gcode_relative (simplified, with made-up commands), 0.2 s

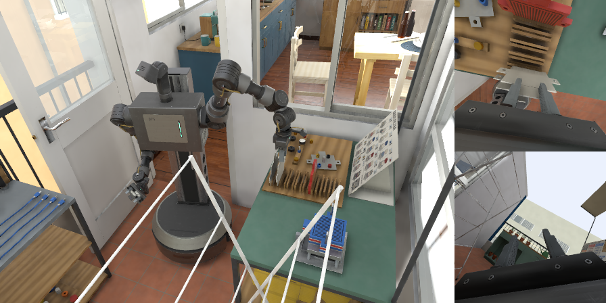R 344 -173 712, 81 19 55, -31 -67 68, 50. L 264 596 952, 0 1 -100, 97 -24 0, 35. Base. Camera 1454 572 1862, -79 -16 -59, -15 99 -6

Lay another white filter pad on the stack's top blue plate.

T2 G91 G1 X36.0 Y-7.4 Z19.6 A2.3 B-0.5 C-0.1 S0.3
